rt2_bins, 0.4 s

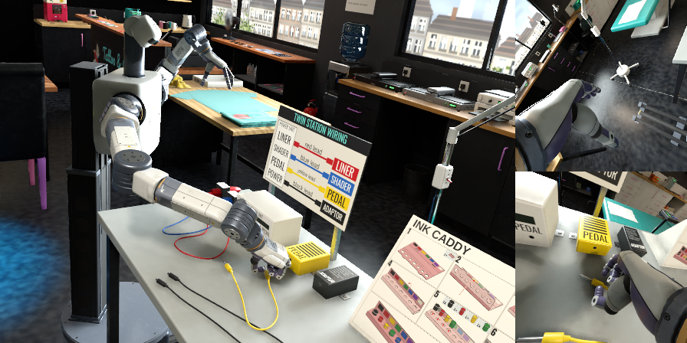R 584 -569 13, -5 24 -97, 98 21 0, 12, tips 17 28 106, 17 66 108, 7 44 74, -10 40 66, -22 39 60. L 300 360 322, 0 0 -100, -100 0 0, 96, tips 15 12 123, 21 -106 124, 4 -106 125, -13 -107 122, -28 -104 102. Base. Camera 536 -1699 726, -1 94 -35, 99 5 11

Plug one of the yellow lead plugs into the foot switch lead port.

0 128 129 117 128 128 128 244 128 132 128 128 124 128 128 128 128 128 128 128 128 128 128 128 128 128 128 128 128 0 128 128 128 128 128 128 128 128 128 128 128 128 128 128 128 128 128 128
